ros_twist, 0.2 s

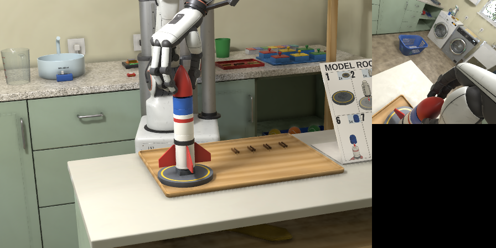R 653 70 263, 4 4 -100, 57 -82 -2, 40, tips 21 33 177, 34 96 178, 8 94 178, -14 61 79, -31 59 72. Base. Camera 2207 110 602, -96 -2 -28, -1 100 -3

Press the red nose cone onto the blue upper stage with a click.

twist: {linear: {x: 0.000, y: 0.000, z: 0.000}, angular: {x: 0.00, y: 0.00, z: 0.00}}
gripper: {position: 0.026}
thumb: {thumb_x: 0.000, thumb_y: -0.007, thumb_z: 0.003}
index: {index_x: 0.000, index_y: 0.000, index_z: 0.000}
middle: {middle_x: 0.000, middle_y: 0.000, middle_z: 0.000}
ring: {ring_x: 0.000, ring_y: 0.000, ring_z: 0.000}
little: {little_x: 0.000, little_y: 0.000, little_z: 0.000}
cmd_vel: {linear: {x: 0.000, y: 0.000}, angular: {z: 0.00}}
